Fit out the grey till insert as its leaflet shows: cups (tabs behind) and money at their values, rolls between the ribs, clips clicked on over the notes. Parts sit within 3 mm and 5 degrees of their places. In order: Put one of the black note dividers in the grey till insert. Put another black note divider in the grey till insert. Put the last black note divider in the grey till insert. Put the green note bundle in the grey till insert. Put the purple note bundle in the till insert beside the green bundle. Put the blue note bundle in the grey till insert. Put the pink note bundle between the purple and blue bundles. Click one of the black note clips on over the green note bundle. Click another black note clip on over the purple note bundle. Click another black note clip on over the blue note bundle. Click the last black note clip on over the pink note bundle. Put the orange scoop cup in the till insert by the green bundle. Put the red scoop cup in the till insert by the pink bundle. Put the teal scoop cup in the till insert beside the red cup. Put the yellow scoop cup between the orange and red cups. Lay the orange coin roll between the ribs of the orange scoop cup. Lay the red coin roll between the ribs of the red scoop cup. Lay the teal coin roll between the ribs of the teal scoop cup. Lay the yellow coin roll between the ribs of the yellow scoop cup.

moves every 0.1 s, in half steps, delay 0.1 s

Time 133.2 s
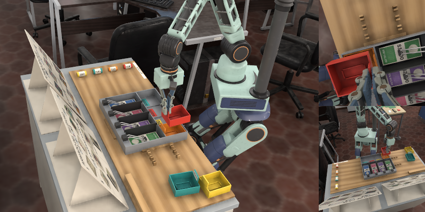C537 R523735565503600502409503459004e564628631

R450498592501500498500
R452500593
R453504589503500499500
R457510584503500499500
R470520559
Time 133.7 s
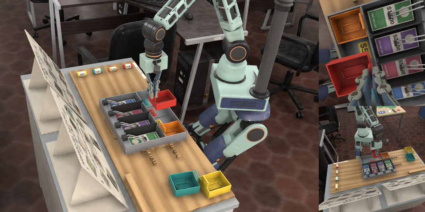C537 R510735590505600502409505459004e565626641

R484526528
R494518509
hold
hold
hold
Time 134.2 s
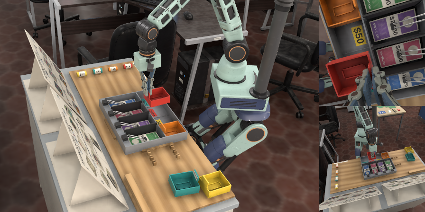C537 R505739599505600503409506459004e563627643

R502520501
R501536503501500498500
R499534502
R499520502
R498510499
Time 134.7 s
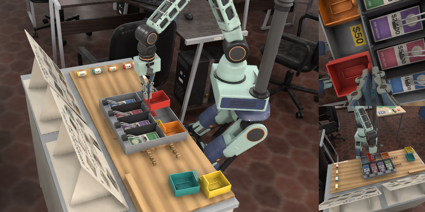C537 R506745599506600503409507459004e560628642

R496506498
R496508498
R500512500499500502500
R502520501498500506500
R504526502496500509500
